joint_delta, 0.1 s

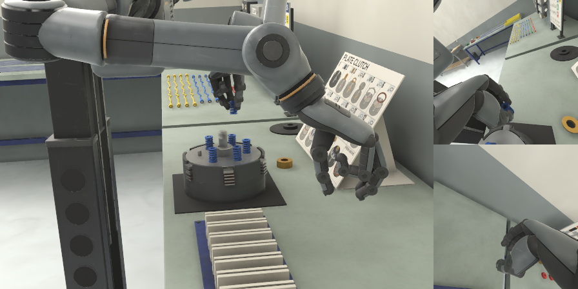R joints -44 78 32 110 74 -47 15, 429 -592 201, -1 0 -100, 98 -19 -1, 29, tips 17 24 124, 26 70 125, 6 70 125, -13 40 67. L joints 96 29 -99 111 -70 94 44, 276 36 184, 12 5 -99, 60 -80 3, 11, tips 17 -33 123, 25 -60 124, 6 -61 124, -13 -42 57. Torso joints 733. Base. Camera 273 -1323 493, -3 96 -29, 100 2 -4

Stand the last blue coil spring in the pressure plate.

R500500500500501500499500t500500500i500501500m500499500r500500500 L488409515433552481606489t502484495i499507497m500508497r500501500 B500500500
